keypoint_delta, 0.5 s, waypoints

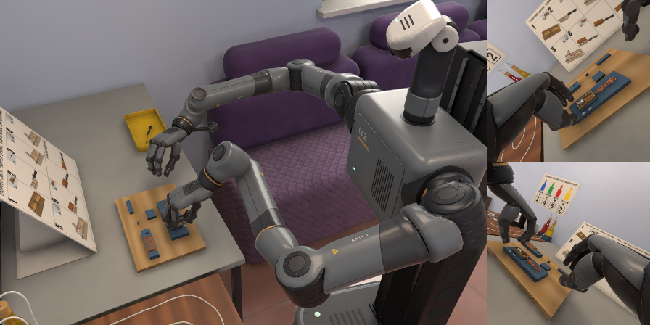R -250 780 948, -23 80 -56, -55 -58 -60, 20, tips 17 28 124, 25 65 124, 6 65 124, -13 40 67. L -177 805 777, -14 99 -6, 93 15 33, 26, tips 17 -26 124, 25 -68 124, 6 -68 125, -13 -40 67. Base. Camera 866, -1 62 78, 100 2 0

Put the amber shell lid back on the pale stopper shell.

R500500500502502503498497497t500500500i500500500m500500500r500500500 L407485449527497515521507504t500502500i500500500m500500500r500500501
